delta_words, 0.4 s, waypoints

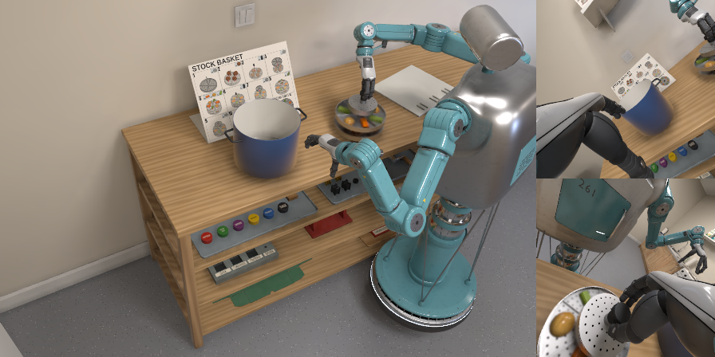R 410 1113 1609, 0 100 0, 5 0 -100, 42, tips 15 18 125, 24 75 125, 6 76 125. L 198 1035 1135, -20 94 28, 56 34 -76, 96, tips 15 12 123, 21 -106 124, 4 -106 125. Base. Camera 2128, 2 70 71, 100 -3 0

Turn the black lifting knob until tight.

R left 1 near 1 tipaway 0 close 9t500506500i500496501m501495500 L right 0 tipaway 0 B500500500
